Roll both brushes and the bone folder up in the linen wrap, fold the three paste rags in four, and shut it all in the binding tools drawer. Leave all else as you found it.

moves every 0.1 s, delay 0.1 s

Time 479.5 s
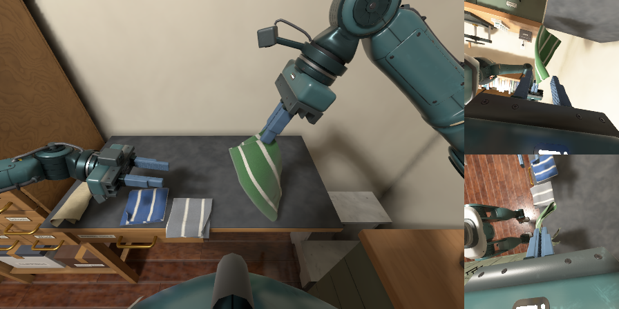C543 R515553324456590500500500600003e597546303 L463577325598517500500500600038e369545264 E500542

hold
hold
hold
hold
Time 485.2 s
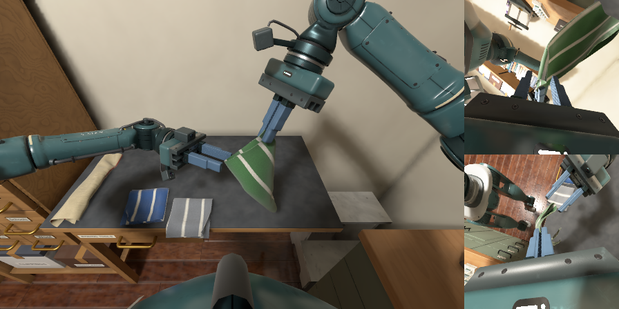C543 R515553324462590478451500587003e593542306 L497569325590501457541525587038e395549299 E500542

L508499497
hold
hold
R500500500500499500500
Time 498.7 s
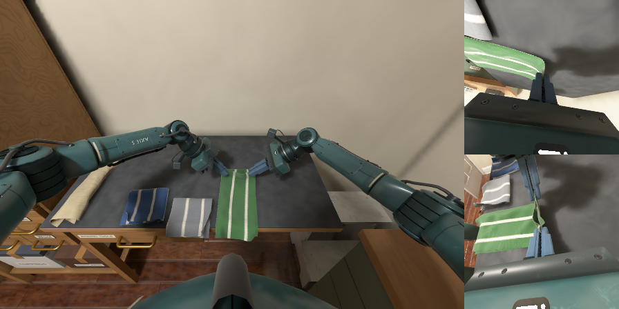C543 R516619365423564500500500600003e589578296 L495620364565576500500500600003e414560307 E500542

L501500500e503524492
Le505524492
Le507524492
Le509524492
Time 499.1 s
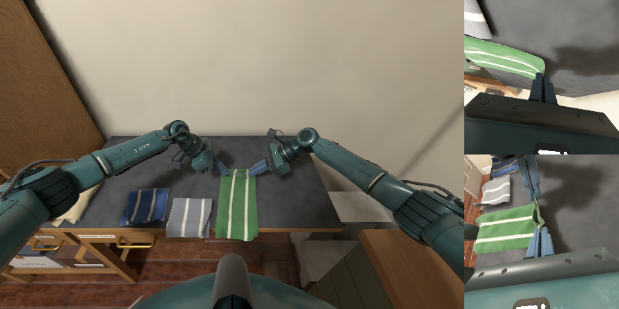C543 R516619365423564500500500600003e589578296 L495619364565576500500500600003e415569304 E500542

Le510523491
L500500501501500500500e512522492
Le514521492
R500500504 L500499504
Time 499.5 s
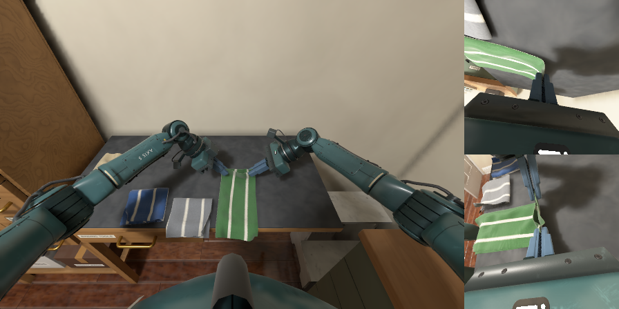C543 R516619365423564500500500600003e589578296 L495620364565576500500500600003e419579301 E500542

R500500508 L500499508
R500496504501500499500 L500495505502500500500
R499491496504500499500 L501491496503500500500
R500488490505500500500 L500488490505499501500
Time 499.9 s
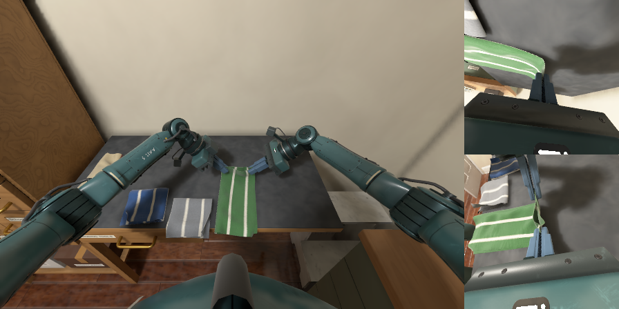C543 R516618366424565501500499600003e588577297 L495618365565576501500498600003e422581300 E500542

R500488489505500500500 L499487489505499501500e488505492
R500488490505500500500 L500487489504500500500
R500488490505500500500 L500488490504500500500
R500490488505500500500 L500490489505500500500
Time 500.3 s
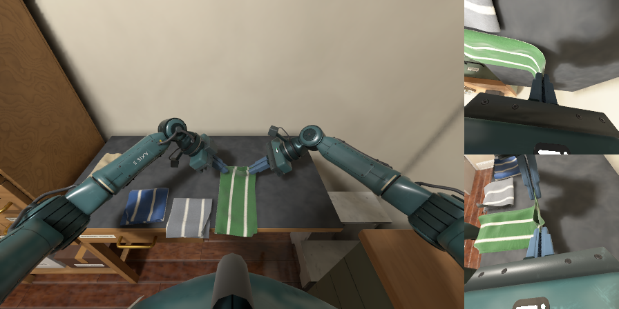C543 R516613362424565506500491600003e594577294 L495613361564577507500492600003e417583297 E500542

R499493486505500500500 L499493486505500500500
R499494485506500500500 L499495485505500500500
R500494485506500500500 L499495485505500501500
R500494485506500500500 L500495485505500501500
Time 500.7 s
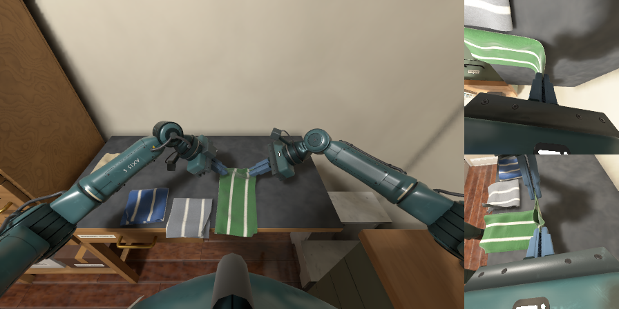C543 R515610356424564512500483598003e600577289 L494610356563576513499484599003e411584294 E500542

R499494485506500500500 L500494485506500500500
R499494485506500500500 L499494486506500500500
R500495485505500500500 L500495486505500500500
R500498486505500500500e511496491 L500498486504500501500
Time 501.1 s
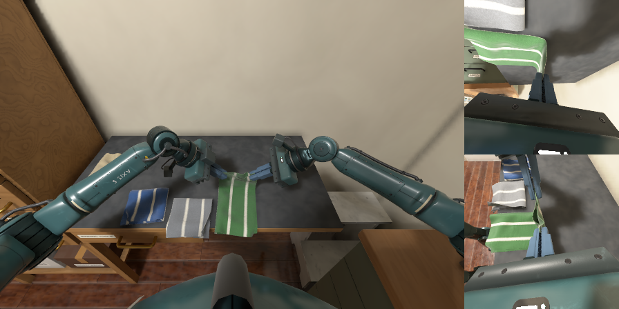C543 R515608349424563517500474597003e606577285 L494608350563575519499476597003e407585290 E500542

R499502487505500500500 L500502486504501501500
R499504487505500499500 L499504487504500500500
R499504487504500499500 L499504488505500500500
R500503487504500500500 L499504488505500501500
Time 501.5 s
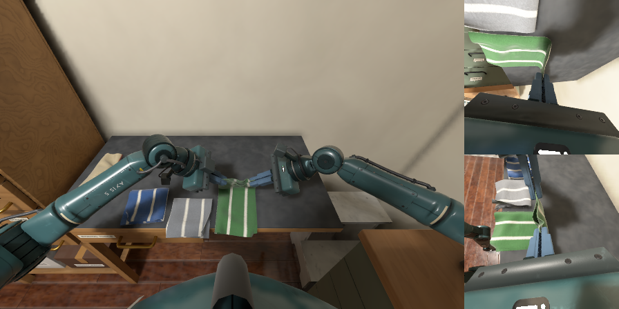C543 R515609344425563522500468595003e610576280 L494609344562575524500470595003e403586286 E500542

R500504487504500500500 L499503488504500501500
R500504487505500500500 L500503487504500500500
R499503487505500500500 L499503487504500500500
R499503487505500500500 L499504487504500500500
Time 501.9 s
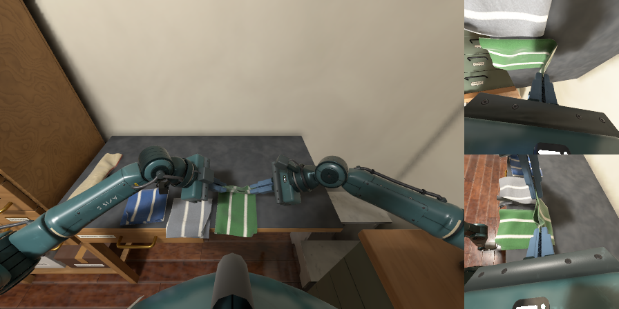C543 R515610338425561526500462592003e613576276 L494610339562573529500464593003e400588282 E500542

R499504487505500500500 L500504488504500500500
R499506487504500500500 L500506487504500500500
R499507487504500500500 L500507488504500500500
R499508487504500500500 L499508488504500501500
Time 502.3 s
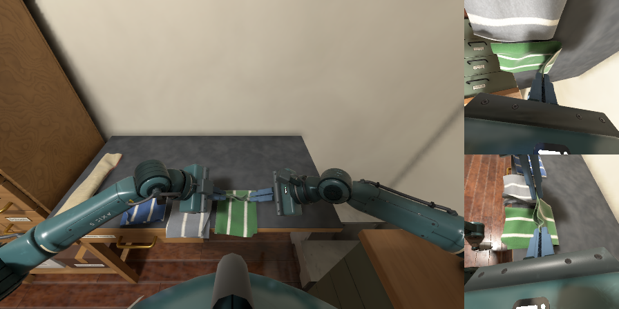C543 R514612333425559530500456590003e615577272 L493612333562572533500458591003e397589277 E500542

R499509488504500499500 L499508488504500501500
R500509488504500499500 L499508488503500500500e498509485
R500509488503500500500 L499509488503500500500
R500509487503500500500 L500510488503500500500
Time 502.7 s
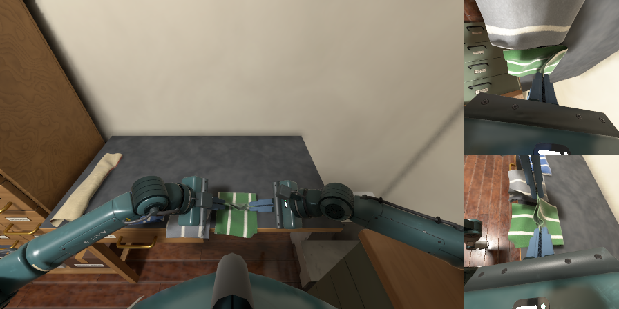C543 R514616328426558533500451587003e616578268 L493616328561570536500454589003e396592272 E500542

R500510487 L500511487
R499511487502500500500 L500511487502500500500
R500511488502500500500 L500510487
R500507491 L500507491502500500500
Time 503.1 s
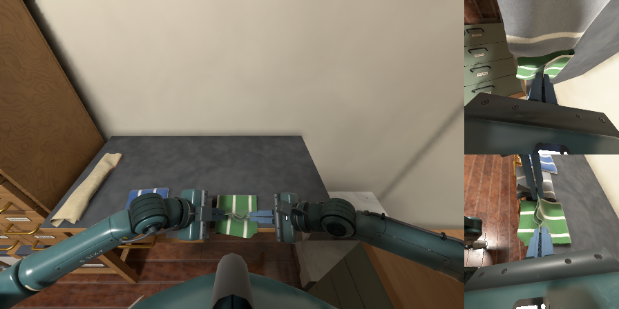C543 R514620322426557535500448585003e617580264 L493620323561569539500451587003e395594266 E500542

R500503496
L500501500
hold
hold
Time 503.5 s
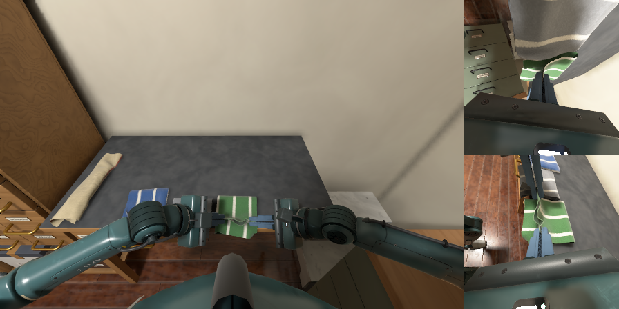C543 R514621321426557535500447585003e617581262 L493621322561569540500450586003e394595264 E500542

R500501497 L501501497
R500503495 L500503495
R501504494 L500504494
R501504494 L500504495
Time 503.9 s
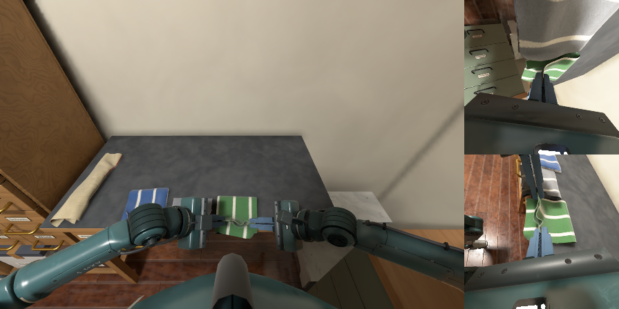C543 R514622319426557535500447585003e618581261 L493622320561569540500450586003e394595263 E500542

R500503496
hold
hold
hold
R500500498500500500521 L500500498500500500521
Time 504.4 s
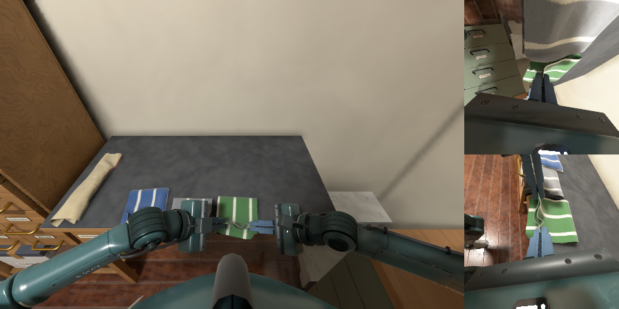C543 R514623318426557535500447585003e618581260 L493623319561569540500450586003e394595262 E500542

R500500496 L500500497
L500501497
hold
hold
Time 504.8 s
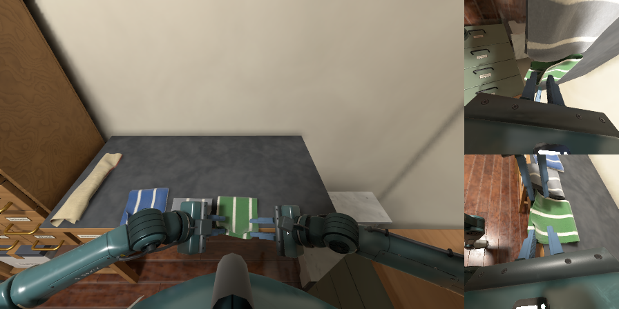C543 R514623317426557535500447585024e618581260 L493623318561569540500450586024e393596261 E500542

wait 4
R505498498 L496497498
R509495496 L492494496
R512494495 L490493494
R512494495 L490494494
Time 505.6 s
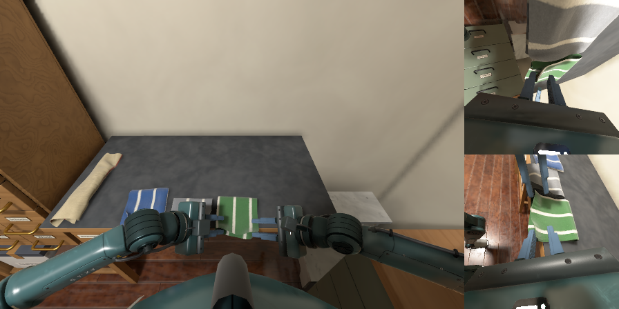C543 R516622316426557535500447585024e620579259 L491622317561569540500450586024e392594261 E500542

R512495495 L490494495
R511494495 L490493495
R512492495 L488491495
R514489496 L486489496
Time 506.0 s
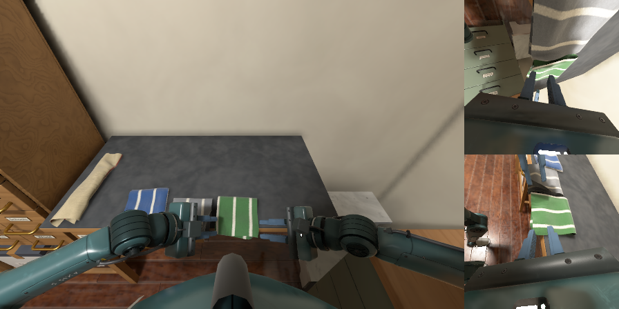C543 R520620314426557535500447585024e624574256 L487619315561569540500450586024e387591258 E500542

R515487496 L486488496
R514487496 L486487496
R514488496 L486487496
R513489496 L487488497
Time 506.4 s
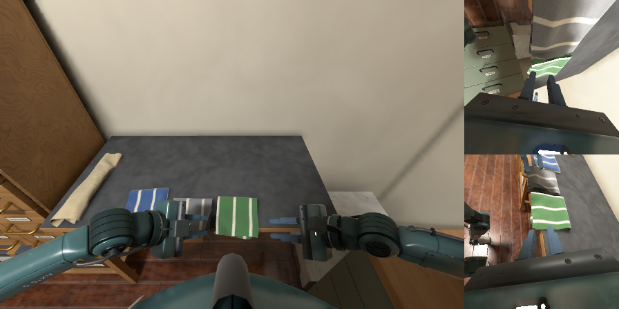C543 R526615312426557535500447585024e628566253 L481614313561569540500450586024e382585256 E500542

R509492497 L492493498
R503497499 L497497499
hold
hold
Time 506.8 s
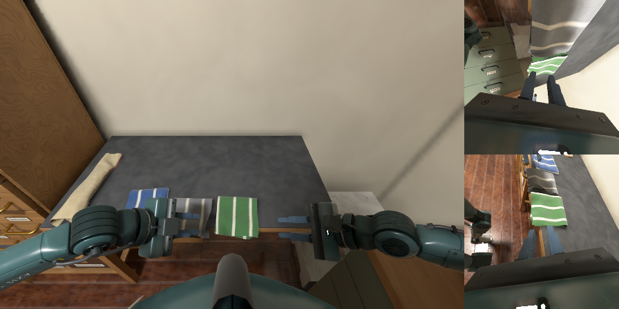C543 R530612311426557535500447585024e630560251 L478611312561569540500450586024e378580255 E500542

hold
B497503500
B493510500
B487518500
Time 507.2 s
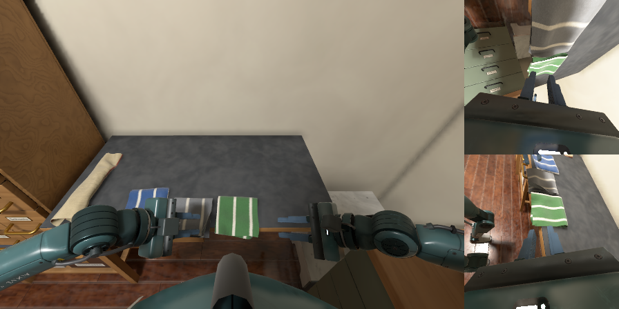C543 R530612311426557535500447585024e630560251 L477611312561569540500450586024e378580255 E500542

B482525500
B479530500
B477533500
B475534500
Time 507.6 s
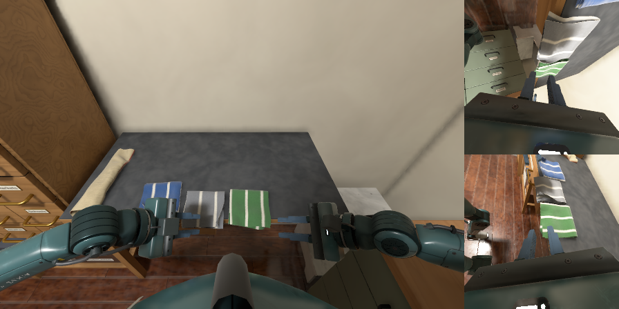C543 R530612311426557535500447585024e632560252 L478611312561569540500450586024e380580256 E500542

B475534501
B476532501
B479529500
B483524500
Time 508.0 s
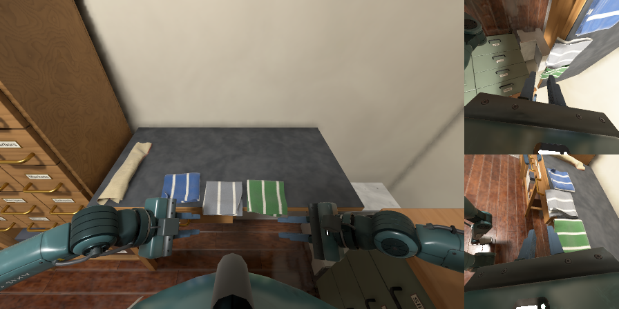C543 R530612311426557535500447585024e632560252 L478611312561569540500450586024e380580256 E500542

B488518500
B493510500
hold
hold
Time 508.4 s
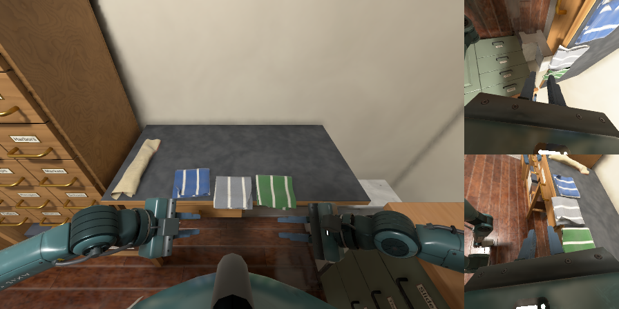C543 R530612311426557535500447585024e631560251 L478611312561568540500449586024e378580255 E500542

hold
hold
hold
hold
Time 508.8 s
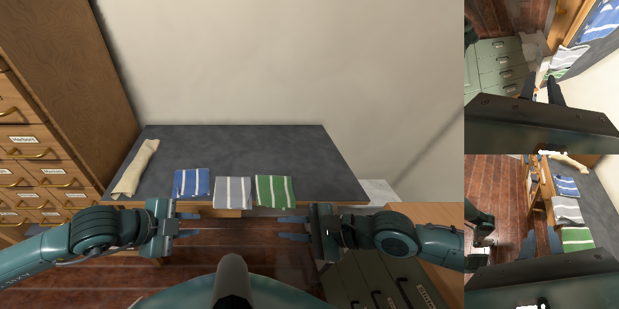C543 R530612311426557535500447585024e630560251 L478611312561569540500450586024e378580255 E500542

L503499498499500498500
L509498495497500494500
L516496492494500488500
L523493490491500483500
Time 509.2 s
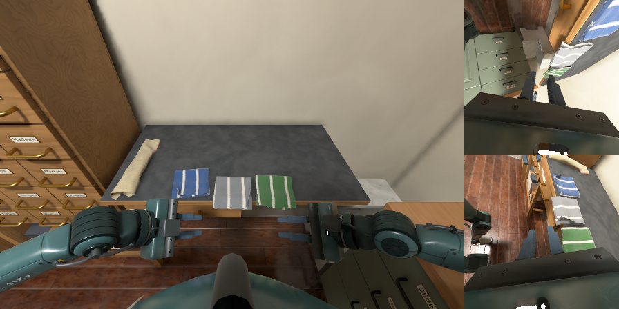C543 R530612311426557535500447585024e630560251 L480610311565566538497452588024e378581255 E500542

L528489488488499478500
L530483488485497473500
L530477491482495469500
L527472497480492465500
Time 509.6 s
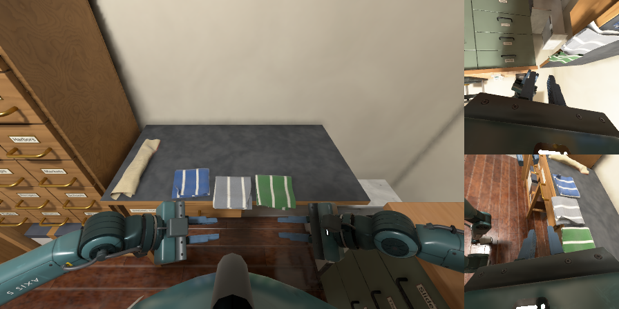C543 R530612311426557535500447585024e630560251 L492605306583547529482473595024e380585253 E500542

L521469505478489463500e508513492
L512468514476485461500e509512491
L502472523474481461500e510514488
L490480532472477461500e512515485
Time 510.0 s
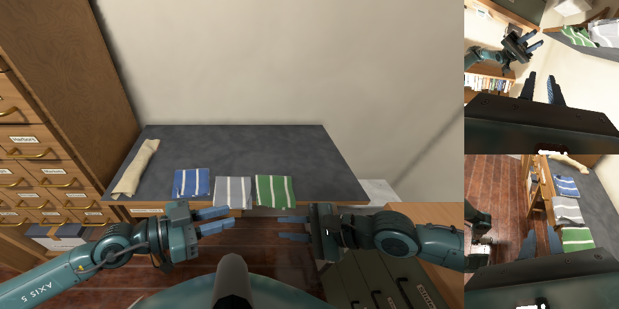C543 R530612311426557535500447585024e630560251 L499592310593508537463521590024e384590249 E500542

L479492538470473463500e513515485
L469509542468470466500e513514484
L462523538468469468500e514514483
L457539532467468472500e513513482
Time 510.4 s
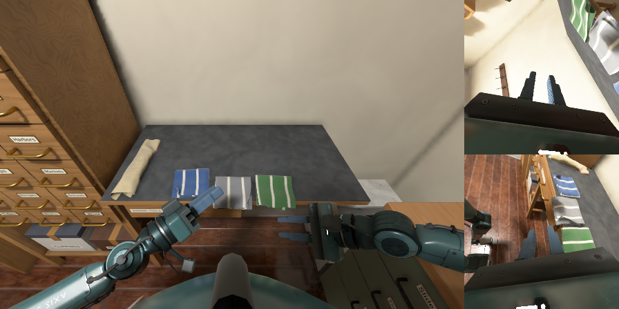C543 R530612311426557535500447585024e630560251 L489592326569489571458575552024e389596243 E500542

L455552523467468476500e513511483
L456560512468469481500e513510484
L460563501469472485500e512509484
L465561492472475488500e511507486
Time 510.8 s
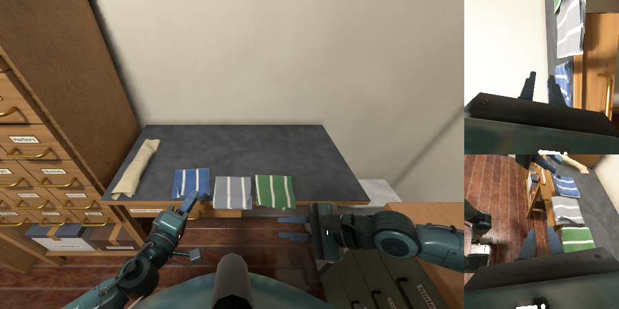C543 R530612311426557535500447585024e630560251 L471613334530512595476597495024e394601236 E500542

L471555486475478491500e509506488
L477547483479482494500e508505490
L484537483483486496500e507504492
L489526486488490497500e505502495
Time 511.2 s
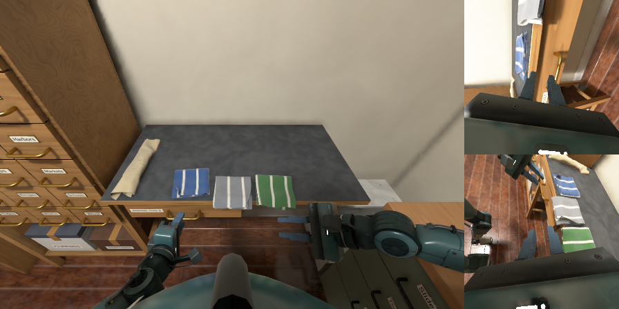C543 R530612311426557535500447585024e630560251 L460635328506542591494591458024e398603231 E500542

L494515491493494498500
hold
hold
L500500500
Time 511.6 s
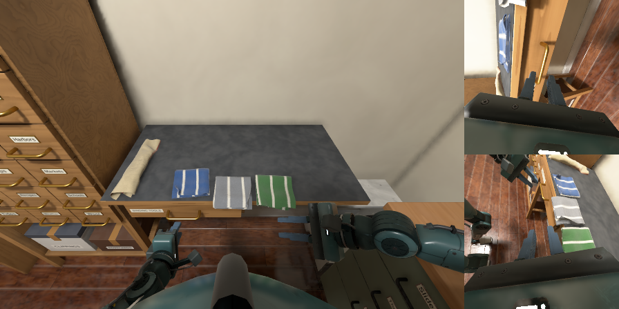C543 R530612311426557535500447585024e630560251 L457641324500550587500587450024e400604229 E500542

hold
L500500501499500500500
L500503507
L500506513498500500500
L500509515497500500500
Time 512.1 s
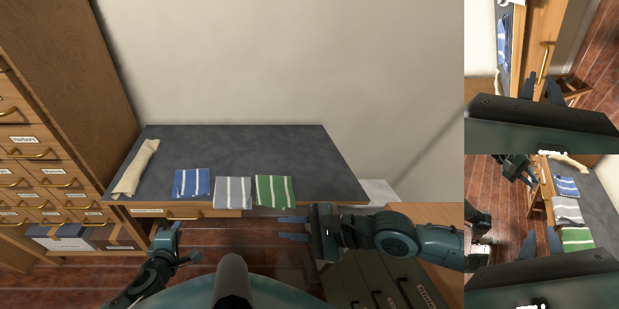C543 R530612311426557535500447585024e630560251 L457642326500551586500586449024e400604230 E500542

L500509515
L500509515498500500500
L500508515498500500500
L500507513498500500500
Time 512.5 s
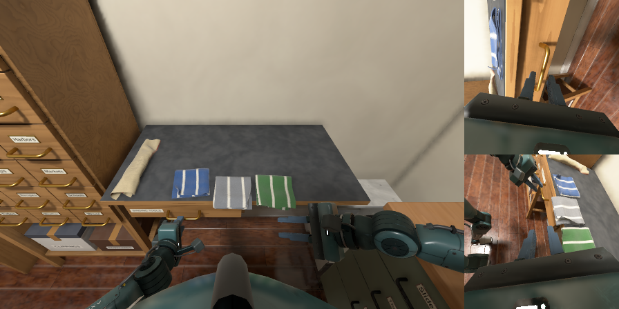C543 R530612311426557535500447585024e630560251 L457645333500553584500584447024e402606235 E500542

L500506509498500500500
L500506508
L500506508499500500500
L500506508499500500500
